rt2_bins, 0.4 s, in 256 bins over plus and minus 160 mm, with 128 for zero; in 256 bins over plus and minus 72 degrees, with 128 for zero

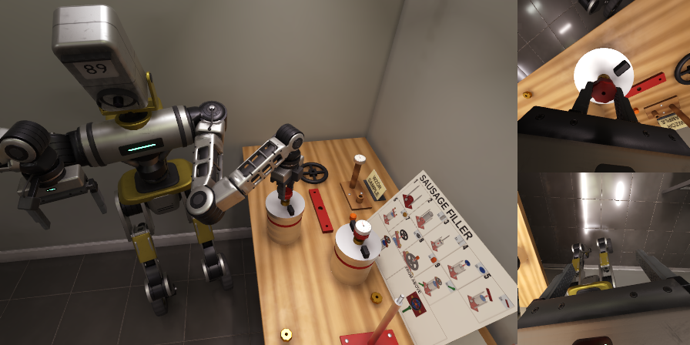R 295 -171 362, 0 0 -100, 0 -100 0, 110. L 278 379 206, 0 -1 -100, -53 85 -1, 38. Base. Camera 864 66 891, -69 26 -67, 37 93 -1

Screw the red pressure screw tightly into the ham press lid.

0 128 128 128 128 128 128 0 128 128 128 128 129 49 195 128 128 128
